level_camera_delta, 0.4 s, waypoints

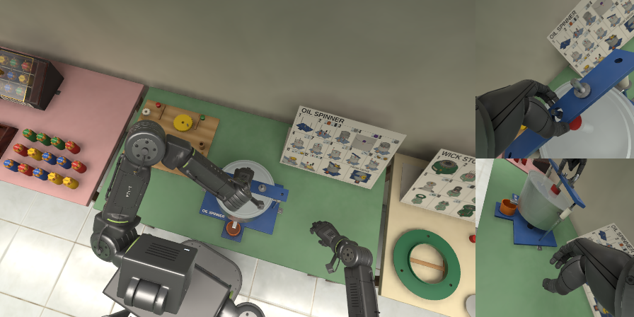R 326 1087 117, 0 100 0, -51 0 86, 28, tips 13 19 104, 18 60 106, 3 60 105, -11 60 102, -23 62 92. L 64 1002 291, -1 100 0, -30 0 -95, 38, tips 14 -14 105, 20 -64 105, 6 -64 105, -9 -36 47, -18 -35 43. Base. Camera 2055, 3 93 36, 100 -3 0

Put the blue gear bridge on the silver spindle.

R500500500t500500500i500500500m500500500r500500500l499501500 L501503501500500500485t503467489i498517496m499516495r500501500l500500500 B500500500
